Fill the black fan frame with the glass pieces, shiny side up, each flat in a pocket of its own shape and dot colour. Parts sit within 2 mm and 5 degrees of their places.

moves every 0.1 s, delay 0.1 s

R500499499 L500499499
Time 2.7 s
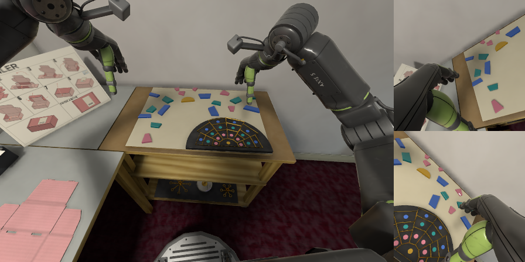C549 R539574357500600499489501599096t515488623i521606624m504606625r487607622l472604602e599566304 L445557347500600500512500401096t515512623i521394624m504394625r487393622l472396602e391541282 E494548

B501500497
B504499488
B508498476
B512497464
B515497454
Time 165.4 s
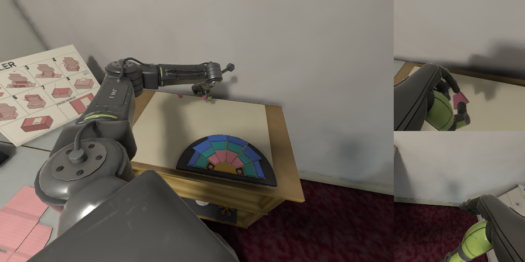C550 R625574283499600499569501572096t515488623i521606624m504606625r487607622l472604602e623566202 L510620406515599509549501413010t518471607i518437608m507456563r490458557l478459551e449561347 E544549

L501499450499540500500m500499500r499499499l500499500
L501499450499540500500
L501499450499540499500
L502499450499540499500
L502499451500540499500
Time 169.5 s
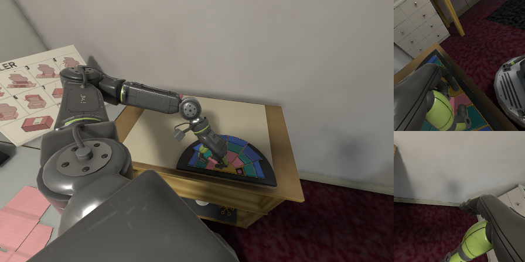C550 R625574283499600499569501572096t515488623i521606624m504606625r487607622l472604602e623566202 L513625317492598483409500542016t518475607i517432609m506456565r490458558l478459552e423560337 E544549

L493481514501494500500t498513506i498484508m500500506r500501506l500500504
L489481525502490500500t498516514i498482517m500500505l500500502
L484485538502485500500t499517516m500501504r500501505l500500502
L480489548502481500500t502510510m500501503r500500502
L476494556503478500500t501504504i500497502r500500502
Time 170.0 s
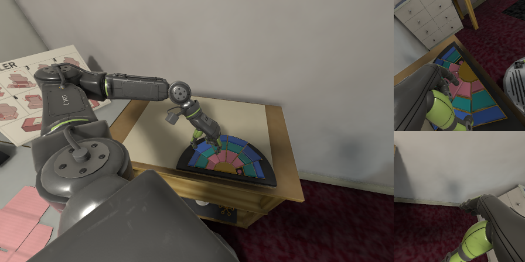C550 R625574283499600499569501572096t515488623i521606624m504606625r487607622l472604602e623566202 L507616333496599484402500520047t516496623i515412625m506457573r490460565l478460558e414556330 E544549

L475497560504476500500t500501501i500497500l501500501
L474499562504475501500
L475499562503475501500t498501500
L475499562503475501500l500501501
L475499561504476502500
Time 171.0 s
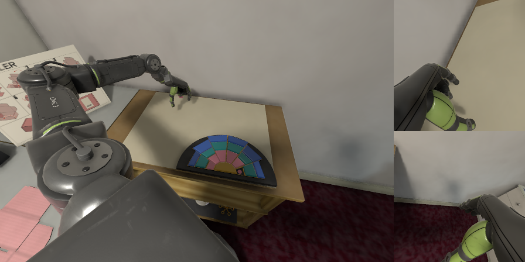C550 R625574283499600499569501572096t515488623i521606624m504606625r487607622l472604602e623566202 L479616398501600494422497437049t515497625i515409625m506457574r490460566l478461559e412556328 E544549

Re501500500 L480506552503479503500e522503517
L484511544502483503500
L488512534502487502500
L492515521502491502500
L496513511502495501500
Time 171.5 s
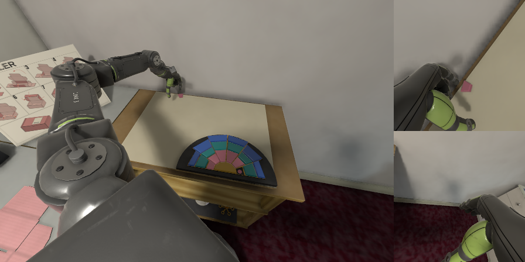C550 R625574283499600499569501572096t515488623i521606624m504606625r487607622l472604602e623566202 L469621421499600496447496415049t515497625i515409625m506457574r490460566l478461559e423558336 E544549

L500507504501498501500
hold
L501498499500500500500
hold
hold
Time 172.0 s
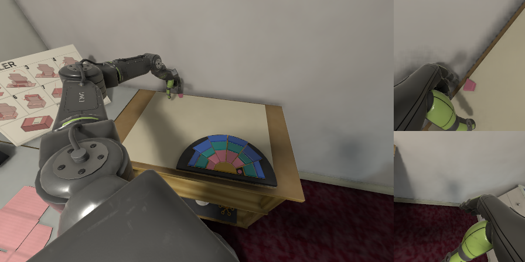C550 R625574283499600499569501572096t515488623i521606624m504606625r487607622l472604602e623566202 L469624424498600497449496414049t515497625i515409625m506457574r490460566l478461559e425559338 E544549

hold
hold
L501498498
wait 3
L501502499
L501507499
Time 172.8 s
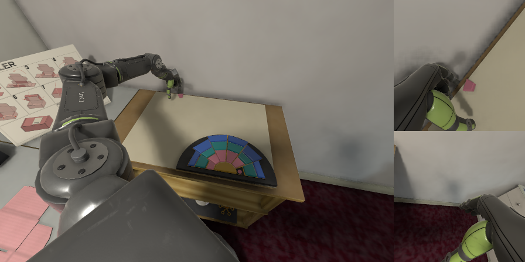C550 R625574283499600499569501572096t515488623i521606624m504606625r487607622l472604602e623566202 L469624424498600497449496414049t515497625i515409625m506457574r490460566l478461559e425559338 E544549

L501509499
L500508499
L500505498
L500503498
L501501497
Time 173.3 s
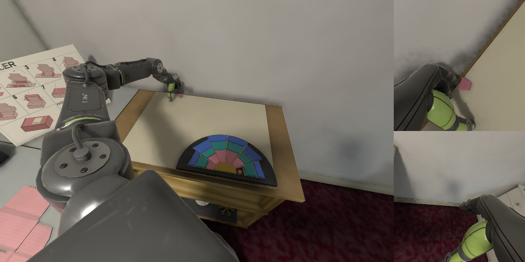C550 R625574283499600499569501572096t515488623i521606624m504606625r487607622l472604602e623566202 L469629423498600497449496414049t515497625i515409625m506457574r490460566l478461559e426560338 E544549

L502499495
L504498490
L506498487
L507498484
L508498483
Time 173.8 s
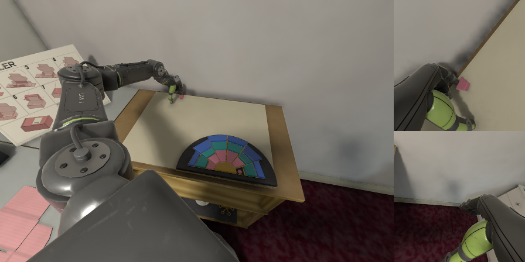C550 R625574283499600499569501572096t515488623i521606624m504606625r487607622l472604602e623566202 L472629419498600497449497414049t515497625i515409625m506457574r490460566l478461559e423559336 E544549

L508498484
L507499486
L504499489
L503498492
L501497496
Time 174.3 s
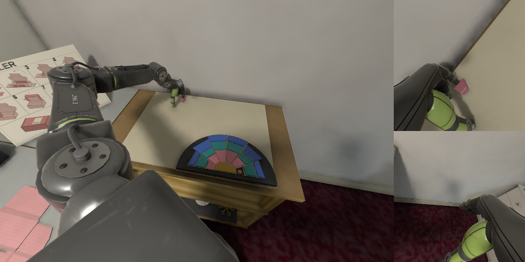C550 R625574283499600499569501572096t515488623i521606624m504606625r487607622l472604602e623566202 L475629413498600497450496414049t515497625i515409625m506457574r490460566l478461559e420559334 E544549

L500495500
L499489500
L500484499t501498499i500504497
L500483499t502492493i501513483
L501485499t501488484i501512483
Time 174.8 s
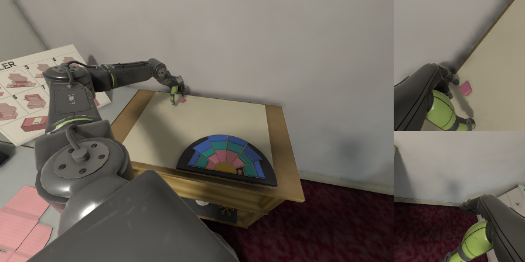C550 R625574283499600499569501572096t515488623i521606624m504606625r487607622l472604602e623566202 L475624413498600497450496414041t516493623i515417620m506457574r490460566l478461559e419558334 E544549

L502485500501499500500t500491484i501508488
L503485502501498500500t500492489i501509497
L503488502501498500500t500493497i500501499
L505492503501497500500t500497499i501504499m500500499r500500499
L506503504501496499500t500498499i500503500m500499500r501500500
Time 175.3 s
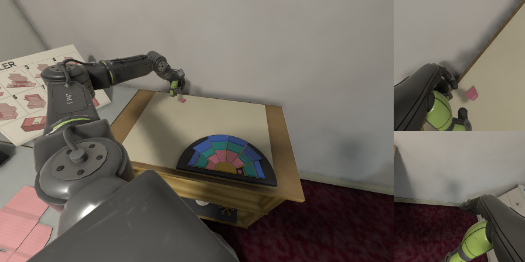C550 R625574283499600499569501572096t515488623i521606624m504606625r487607622l472604602e623566202 L476618414498600498452498412023t516480607i517427607m506457574r490460566l478461559e419557334 E544549

L506512504501496499500t501498499r501500500
L505514504501497500500t501497500m500500501r500500501
L504510503501497500500t500499500r499500500
L504509503501497499500t500498499i501503499m500500499r499500499
L503510502501498500500t500498500i500501500m499500500r499500500e506499504
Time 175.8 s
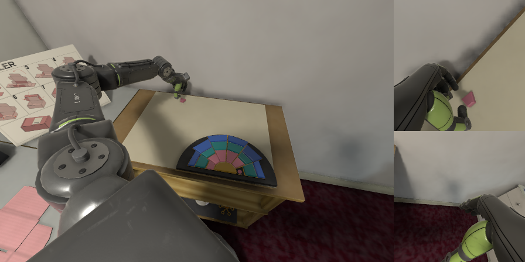C550 R625574283499600499569501572096t515488623i521606624m504606625r487607622l472604602e623566202 L479625417500600500458499409018t517477606i517432607m506456574r490460566l478461559e423559336 E544549

L502510500501499500500t500498500i500502500m500500499r500500499
L501507500i499499500m500500501r501500500
L500505499i500499500
Lr500500501
hold
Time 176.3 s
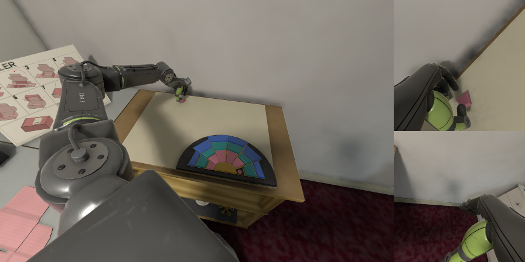C550 R625574283499600499569501572096t515488623i521606624m504606625r487607622l472604602e623566202 L480629417500600500459500409016t517475606i517432607m506456575r490460566l478461559e425559337 E544549

L500498499
L500498499500498500500
L500500498501494500500
L501501498501490500500
L500504498
L501505498500498500500
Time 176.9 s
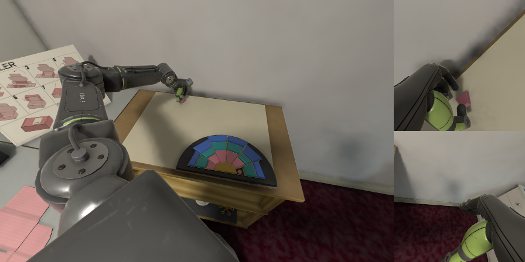C550 R625574283499600499569501572096t515488623i521606624m504606625r487607622l472604602e623566202 L480630417500600501468501405016t517475606i517431607m506456575r490460566l478461559e425559337 E544549

L500506499
L500505499
L500503498
Lt501495500i500505500
hold
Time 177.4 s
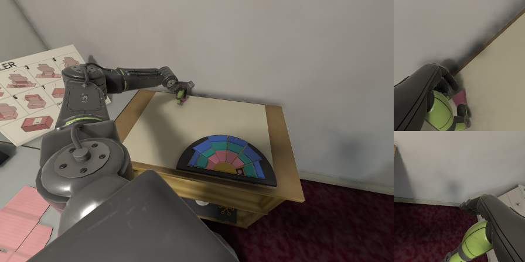C550 R625574283499600499569501572096t515488623i521606624m504606625r487607622l472604602e623566202 L480633417500600501469501405016t517474606i517432607m506456575r490460566l478461559e426560338 E544549

Li501505500
Li500505500
Lt500502500i500501500
L500499499t500500499i501503498m500500498r500500498l501500499
Lt500496498i501504497m500500497r500500497l501500497
Lt500493498i501507498m500500497r500500497
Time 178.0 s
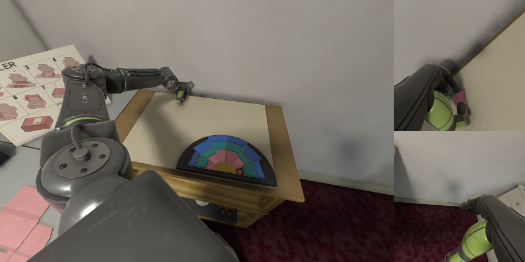C550 R625574283499600499569501572096t515488623i521606624m504606625r487607622l472604602e623566202 L480633417500600501469501405010t517472606i518437607m506456573r490460565l479461559e426560338 E544549

L500498499i501507498m500500497r500500497l501500497
L500497499m500500497r500500497
L500496499m500500497r500500497l501499498
L500493499m500500497r500500497l500500498
L500489499
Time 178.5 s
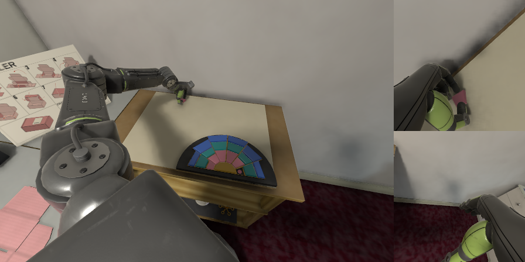C550 R625574283499600499569501572096t515488623i521606624m504606625r487607622l472604602e623566202 L480632417500600501469501405010t517471607i518437608m506456569r490460561l479460555e425560338 E544549

L502484496m500500497r500499497l500500498
L504481492500502500500
L508481483500505500500m500500497l500499499
L513481474500508500500
L521484461500512500500m500499498r499499499l500499499
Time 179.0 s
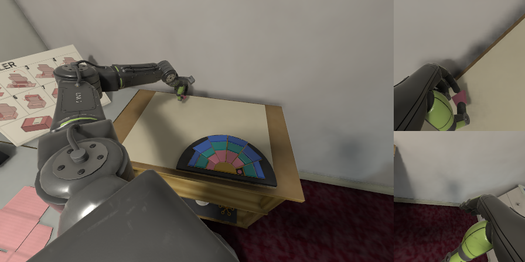C550 R625574283499600499569501572096t515488623i521606624m504606625r487607622l472604602e623566202 L482625414500600501465501406009t517471607i518437608m506456565r490459558l479460552e422558336 E544549

L527488450500515500500
L531492443500517500500
L533497439499519500500r500499499l500499499
L534500437499520500500
L534500437499519500500
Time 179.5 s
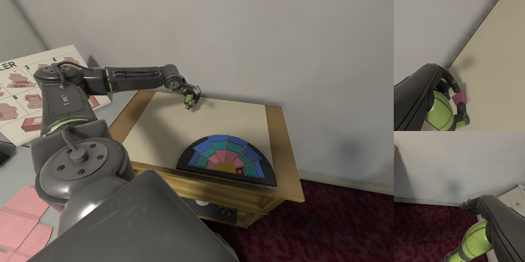C550 R625574283499600499569501572096t515488623i521606624m504606625r487607622l472604602e623566202 L499620385500600501437501422010t517471607i518437608m506455563r490458556l478459551e416557331 E544549

L535499436500519500500
L534499436500520500500
L534500437499520500500e516501512
L534500437499519500500e524500516
L534499438499519500500
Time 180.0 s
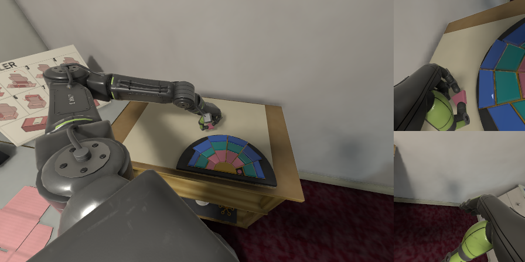C550 R625574283499600499569501572096t515488623i521606624m504606625r487607622l472604602e623566202 L516621354499600501416500447010t517471607i518437608m506455563r490458556l478458551e420558335 E544549

L533499439500519500500
L532499441500518500500
L529500446499517500500
L523501456499514500500
L518503465500510499500e533505508
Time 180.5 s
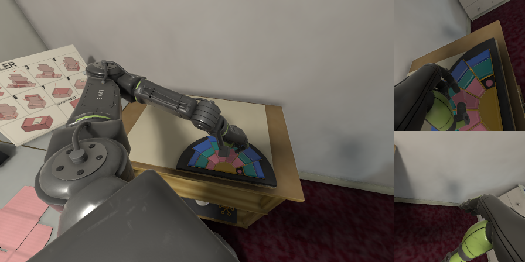C550 R625574283499600499569501572096t515488623i521606624m504606625r487607622l472604602e623566202 L536621320499600501402499481010t517471607i518437608m506455563r490458556l478458551e444562346 E544549

L511507477500507499500
L506510487500504500500
L502507495
L500502498
hold
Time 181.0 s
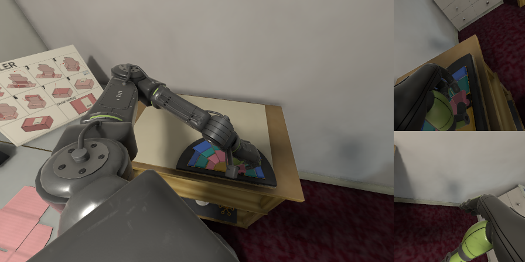C550 R625574283499600499569501572096t515488623i521606624m504606625r487607622l472604602e623566202 L540625312499600501401499490010t517471607i518437608m506455563r490458556l478458551e451564347 E544549

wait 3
L499500500
hold
hold
L499499500t501494496r500499500
hold
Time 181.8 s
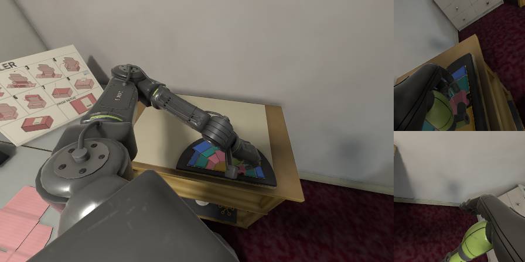C550 R625574283499600499569501572096t515488623i521606624m504606625r487607622l472604602e623566202 L540625312499600501401499490010t517471607i518437608m506455563r490458556l478458551e450564347 E544549

hold
L499501499
L498503499499501499500
L498505499
L499505499
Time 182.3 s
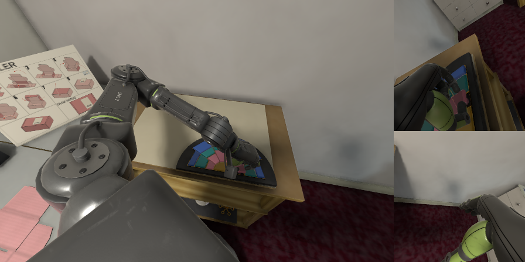C550 R625574283499600499569501572096t515488623i521606624m504606625r487607622l472604602e623566202 L540626312500600500400500490010t518471607i518437609m506455563r490457556l478458551e449565347 E544549

L499504499
L500502499t500496498i501505497
Lt500499499i500502499
Lt500501500i500499500
Lt500504501i500497500
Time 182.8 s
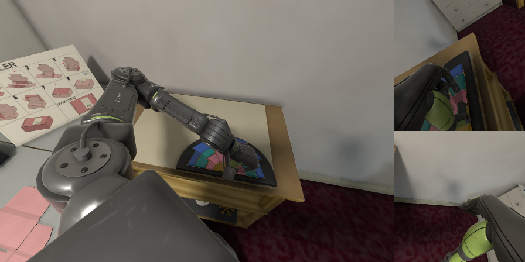C550 R625574283499600499569501572096t515488623i521606624m504606625r487607622l472604602e623566202 L540628312500600500400500490010t519471607i518437609m506455563r490457556l478458551e449566347 E544549

Lt500505501i500496500
Lt499502500i499496500m500501503r500501502l500501501
hold
Ll500500501
L499499500r500500501l501500501
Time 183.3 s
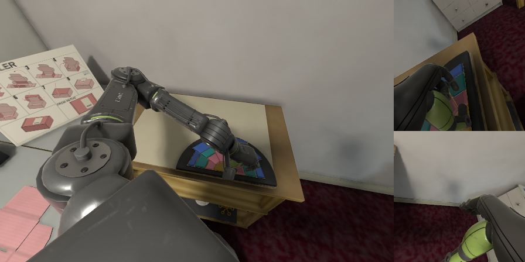C550 R625574283499600499569501572096t515488623i521606624m504606625r487607622l472604602e623566202 L540628312500600500400500490015t518474607i517432608m506456566r490458558l478459552e449566347 E544549

L499495500
L499490499
L499485499m500500503r500500502l500501503
L499483500t499506499i499495499m500500506l500501504
L498484501t498513506i498484508m500500506r500503504l500501502
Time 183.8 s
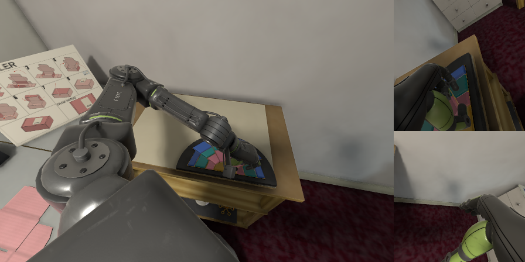C550 R625574283499600499569501572096t515488623i521606624m504606625r487607622l472604602e623566202 L540625312500600500400500490015t518474607i517432608m506456567r490458559l478460553e449564347 E544549

L496487503t497515510i498484510m500500505r500502504l500500502
L491491509500499500500r500501505
L485492516r500500502l501500502
L477487524500499500500t499503502r500500502
L471480530500498500500t500501501l500500502
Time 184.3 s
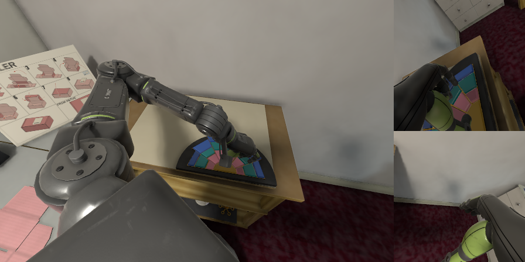C550 R625574283499600499569501572096t515488623i521606624m504606625r487607622l472604602e623566202 L534618317500600500401500489040t514491617i515414618m506456574r490460565l479460557e437559344 E544549

L467474535500498500500t501501500l500500502
L465472537500498500500
L466473537500498500500
L469476533501498501500
L475480527501498501500
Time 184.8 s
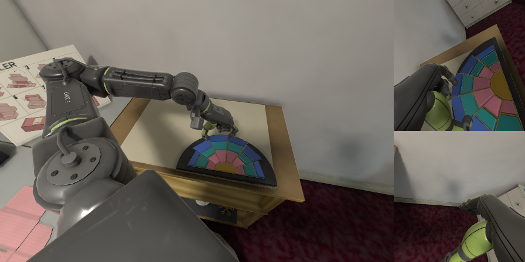C550 R625574283499600499569501572096t515488623i521606624m504606625r487607622l472604602e623566202 L518605335501600500401501486042t515492617i515414618m506456574r490460566l479461559e418555333 E544549

L481485521
L488490513
L493493507
L497496503
L499498500500499500500
